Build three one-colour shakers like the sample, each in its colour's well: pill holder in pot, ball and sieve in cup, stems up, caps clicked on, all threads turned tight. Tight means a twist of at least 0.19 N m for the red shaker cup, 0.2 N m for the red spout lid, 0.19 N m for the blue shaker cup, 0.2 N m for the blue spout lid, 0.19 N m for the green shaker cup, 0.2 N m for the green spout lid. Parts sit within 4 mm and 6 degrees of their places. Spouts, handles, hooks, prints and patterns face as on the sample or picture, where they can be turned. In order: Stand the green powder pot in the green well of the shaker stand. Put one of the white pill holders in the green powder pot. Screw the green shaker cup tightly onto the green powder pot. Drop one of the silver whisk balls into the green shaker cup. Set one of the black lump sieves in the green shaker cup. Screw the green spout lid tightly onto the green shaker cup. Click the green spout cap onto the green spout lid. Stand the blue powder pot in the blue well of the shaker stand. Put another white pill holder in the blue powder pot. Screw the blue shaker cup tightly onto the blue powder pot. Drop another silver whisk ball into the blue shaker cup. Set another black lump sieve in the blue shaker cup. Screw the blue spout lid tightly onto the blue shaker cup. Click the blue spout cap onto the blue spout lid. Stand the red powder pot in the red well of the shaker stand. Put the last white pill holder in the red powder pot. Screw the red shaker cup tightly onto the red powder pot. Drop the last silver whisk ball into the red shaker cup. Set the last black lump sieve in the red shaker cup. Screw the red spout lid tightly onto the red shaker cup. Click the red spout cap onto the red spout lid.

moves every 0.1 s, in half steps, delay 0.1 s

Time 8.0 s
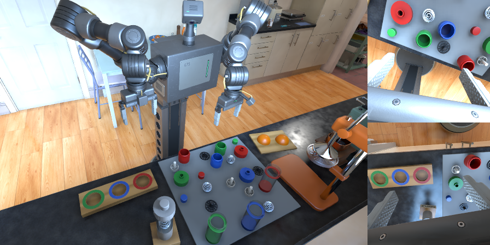C541 R465634404500600500581500558110e409557433 L556651428500600500418500442110e578555488

hold
R500496500 L500496500
R500486500e500486500 L500486500e500486500
R500474500e500472500 L500474500e500472500
R499462502e500462500 L501462503e500462500
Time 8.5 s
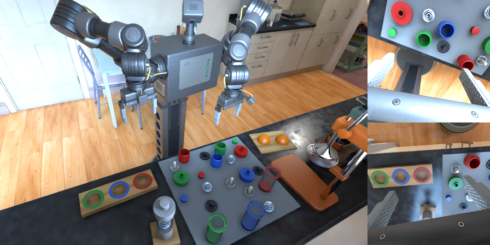C541 R465631404500600500581500558110e409554433 L556648428500600500418500442110e577552488

R501452503e501456503 L501452503e499456502
R502444501e502452505 L500444500e498452504
R500450500e501454503 L500450500e499454502
R500456500e500458500 L500458500e500458500
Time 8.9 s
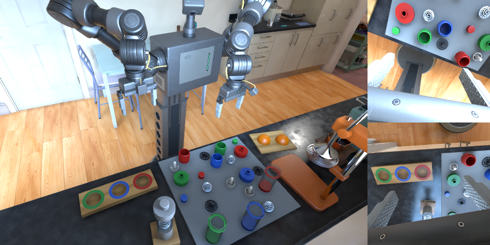C541 R465620404500600500582500558110e409544434 L556637428500600500418500442110e577542488

R500460500e500458500 L500460500e500458500
R500460500e500458500 L500458500e500458500
R500458500e500458500 L500458500e500458500
R501456503e500458500 L500458500e500458500
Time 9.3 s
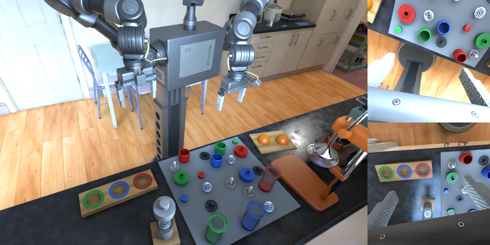C541 R465612404500600500581500558110e410535434 L556629428500600500418500442110e577533488

R501458503e500458500 L502460501e501458498
R500460500e501458498 L501458503e500458500
R500460500e499460497 L500460500e500458500
R500458500e500460500 L500458500e500458500
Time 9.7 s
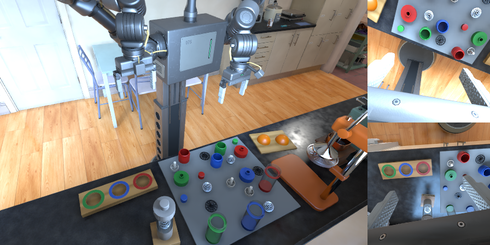C541 R465603404500600500581500558110e409526434 L556620428500600500418500442110e577524488

R500458500e500458500 L500460500e501460498
R500466500e500462496 L500466500e502462496
R501478503e497472492 L500478500e503470495
hold
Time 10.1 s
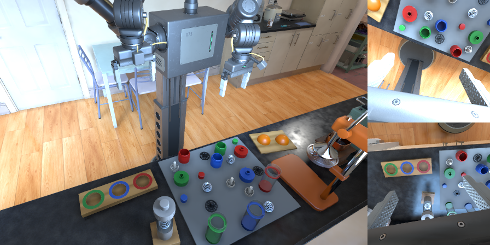C541 R465596404500600500581500558110e409518433 L556613428500600500418500442110e578516488

L500498500
hold
hold
L501498503
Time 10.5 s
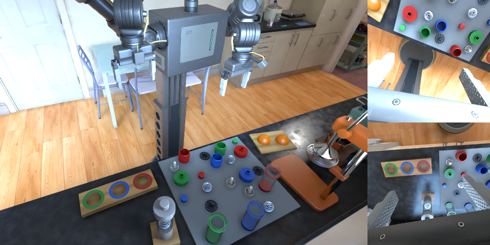C541 R465596404500600500581500558110e409518433 L556613428500600500418500442110e578516488

hold
R500498500 Le513506495
Le525514490
Le528520487
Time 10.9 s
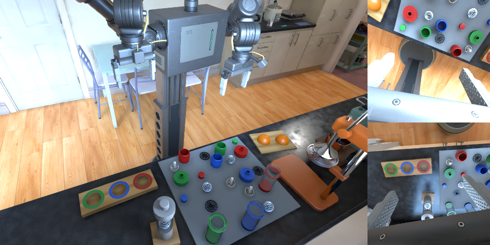C541 R465595404500600500581500558110e409518433 L556613428500600500418500442110e580517487

hold
hold
hold
hold
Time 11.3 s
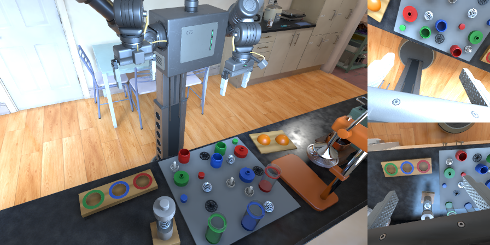C541 R465595404500600500581500558110e409518433 L556613428500600500418500442110e582519486

B499500498
B494500491
B488500481
B481500471
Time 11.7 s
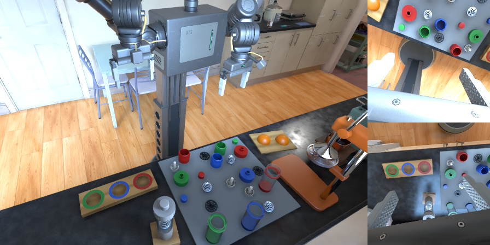C541 R462596406499600500583500556110e405518438 L553613428500600500417500445110e580519486

R489498508 L490496507 B474501461
B468501451
B464502444
B459502437
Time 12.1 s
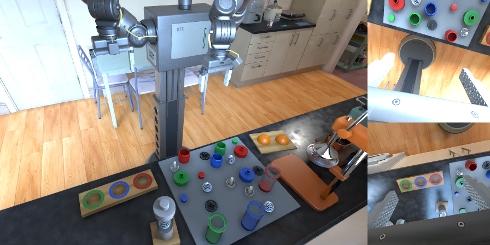C541 R436596426500600500590500543110e386518464 L529613434500600500410500457110e565519487

L502500501 B454503431
R502498505 L501498503 B452503427
B451504425
B449504423
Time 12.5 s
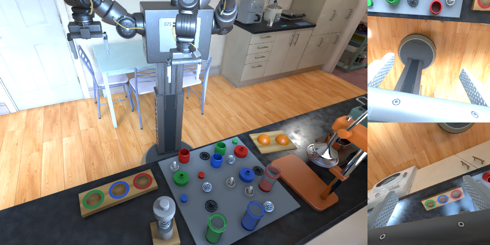C541 R404596462500600500598500522110e364518511 L497613449500600500402500478110e543519492

R501498503 B448504423
B449504425
B450504425
B453503430
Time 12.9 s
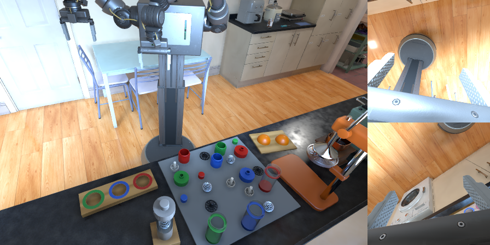C541 R380596508500600500600500498110e352518565 L466613473500600500400500502110e522519504

B457503437
B461503441
L505502494 B465502447
R503500495 B472502459
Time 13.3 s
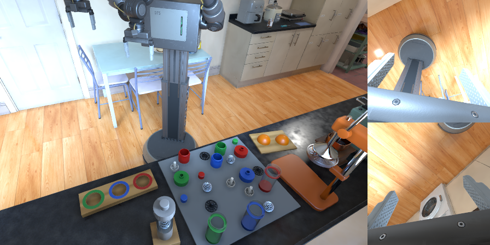C541 R369595547500600500598500480110e352518607 L448612497500600499402500521110e509519516

B477501466
B484501476
R503500493 L503502493 B490501486
R502500490 B497501493
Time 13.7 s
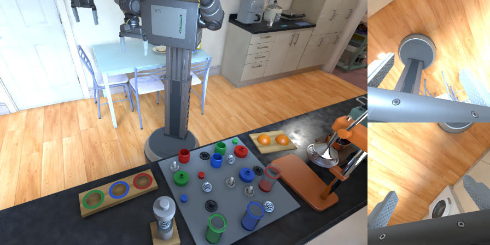C541 R367595564500600500596500472110e355518625 L442612508500600499404500528110e504519522

B506501498
L501502494 B516501498
B525501495
B534500492
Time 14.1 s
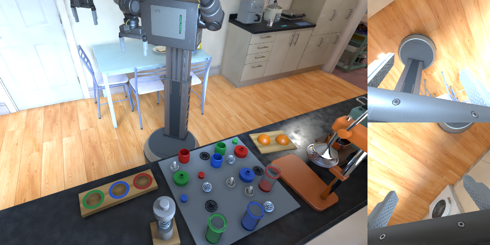C541 R366595557500600500596500473110e354518618 L442612502500600499404500527110e503519516

B542500491
B549500492
B556500493
B561499492
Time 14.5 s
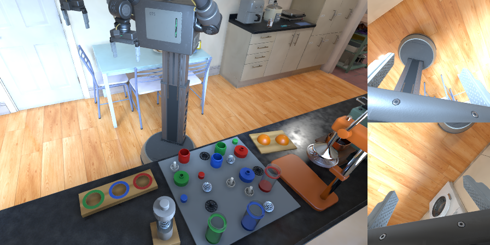C541 R359595538500600500596500472110e348518600 L434612482500600500404500529110e496519496

B565499492
B567499494
B568499495
B568499494
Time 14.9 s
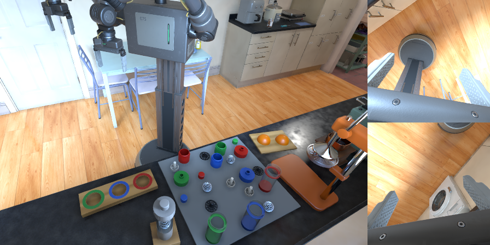C541 R350595512500600500595500470110e339518574 L424613454500600500405500530110e486519468

B567499495
B563499496
B560499497
B553499497
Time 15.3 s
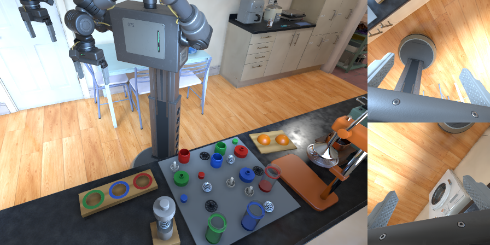C541 R340596486500600500595500468110e331518549 L413613428500600500405500532110e475519441

B547499498
B540500499
B531500500
B522500499
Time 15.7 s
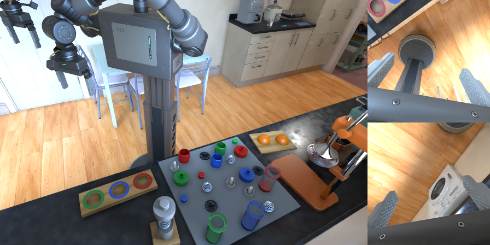C541 R334596469500600501595500468110e325518533 L407613410500600500405500532110e469519423

B513500499
hold
hold
hold
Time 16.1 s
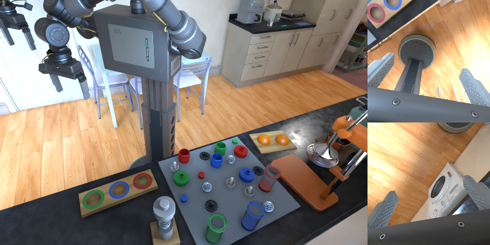C541 R333595467500600500595500468110e324518530 L406613408500600500406500533110e468519420

hold
hold
hold
hold
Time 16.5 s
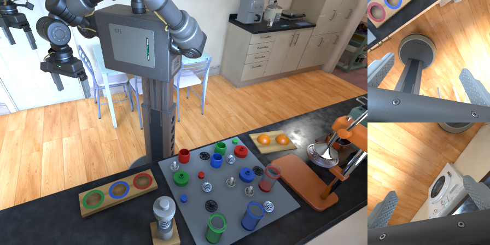C541 R333595467500600500595500468110e324518530 L406613408500600500405500533110e468519420

hold
hold
hold
R500500500500498500500
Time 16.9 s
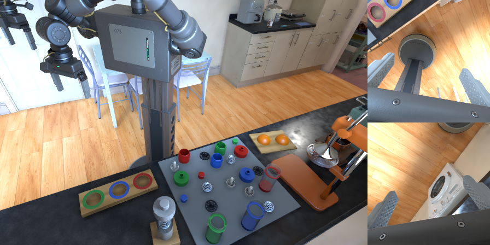C541 R333595468500600500595500468110e324518530 L406612409500600500405500533110e468519420

R497504496498496499500
R495508496497492496500
R495510496495486496500e493510510
R495512496492482494500e493512514
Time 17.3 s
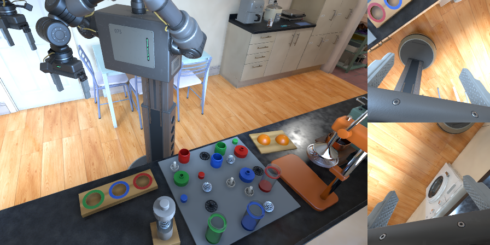C541 R333597467502600498596498474110e323520531 L406613408500600500405500533110e468519420

R494516495489480495500e487518518
R493520492487476494500e483524518
R492524489486470493500e482528520
R492526485483466494500e481532522
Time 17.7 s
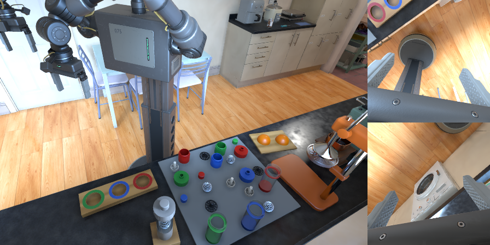C541 R331601465508599490599492492110e320524535 L406612408500600500405500533110e468519420

R491528482481464493500e478536523
R491532481478462494500e476542524
R494536480473458496500e475548526
R498538477470454497500e475552526
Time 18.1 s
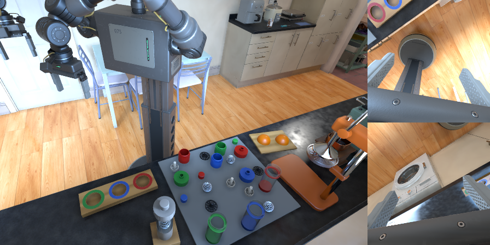C541 R329608461516596478597489523110e315533540 L406613408500600500405500533110e468519420

R499538473468454498500e474556523
R502540468464452501500e473560520
R504540462463452505500e473564516
R508542460459452507500e474570514
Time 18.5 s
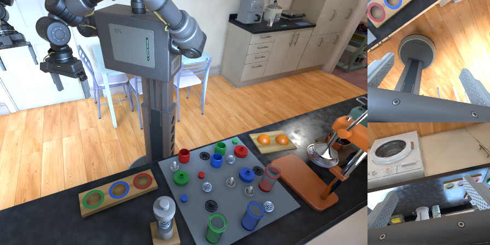C541 R329616455527588462582499557110e309546544 L406613408500600500405500533110e468519420

R513542458456452510500e475572510
R519542456453452511500e476576504
R522540453451454515500e478576501
R526538448449456518500e479574497
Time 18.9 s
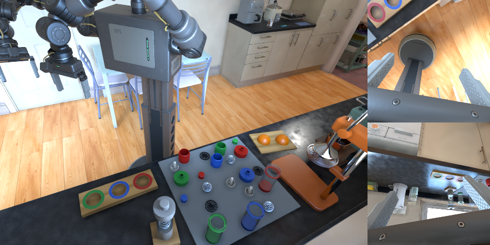C541 R333625445537575445557528577110e304562545 L406612408500600500405500533110e468519420

R532538446448458522500e483578485
R534536445448462526500e484576482
R540534444449464529500e483578474
R546534444448466531500e488576468
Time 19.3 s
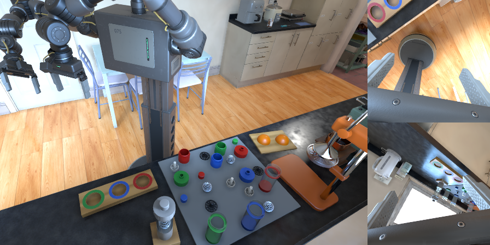C541 R340634433543559431525565571110e300579542 L406612408500600500405500533110e468519420

R548530445449470533500e488572465
R551530447450472536500e492570461
R555526449452474537500e496566452
R557526449455476539500e498562448
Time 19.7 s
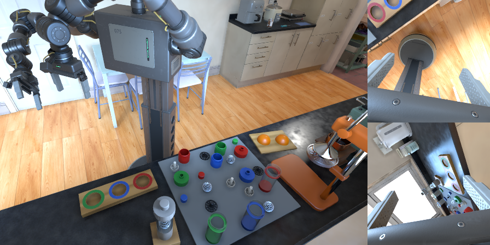C541 R350640421546543422492589545110e298594533 L406613408500600500405500533110e468519420

R560526453456480541500e500560447
R560524457458482542500e502550444
R562522463463482542500e506546441
R561522464464484543500e507542439
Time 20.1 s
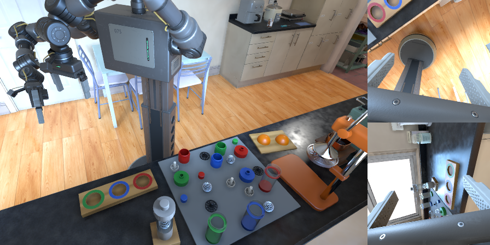C541 R363645412546533417460591514110e299605520 L406613408500600500405500533110e468519420

R561522469466484544500e509538438
R558522474471486544500e511532439
R559520479472486545500e513528440
R555520482475486544500e515524441
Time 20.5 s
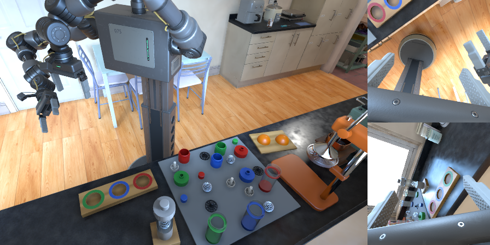C541 R376650405545529416432573489110e301613507 L406613408500600500405500533110e468519420

R552520484476486542500e514518442
R548520487479486541500e515516445
R544520490481488540500e516514448
R538518494482488538500e514506451
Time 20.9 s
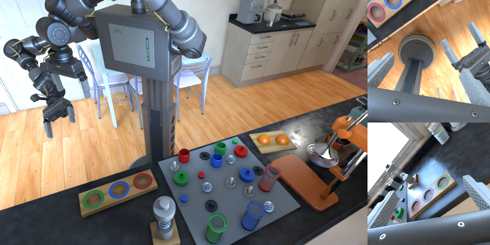C541 R386654402545529415416546472110e304616495 L406613408500600500405500533110e468519420

R537518497483488536500e515506454
R532516497487490533500e513504458
R528514498488490530500e513502462
R523512498489490528500e512498466
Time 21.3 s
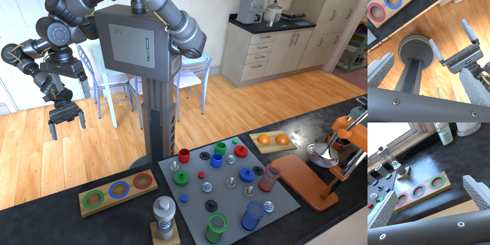C541 R392658402544532416410521461110e307617486 L406613408500600500405500533110e468519420

R518510500491492524500e511500472
R515510501493494519500e509500476
R513508501495494515500e508500482
R511506501496496514500e507500486
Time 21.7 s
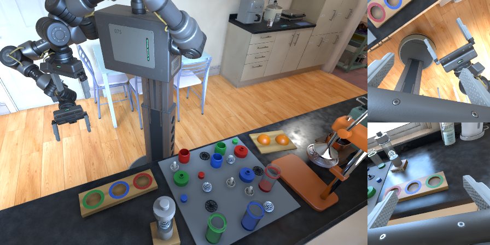C541 R396660401543534416410505456110e309617481 L406613408500600500405500533110e468519420

R506504501496496509500e505498489
hold
hold
R514526476500500500463 L514504498500486500500
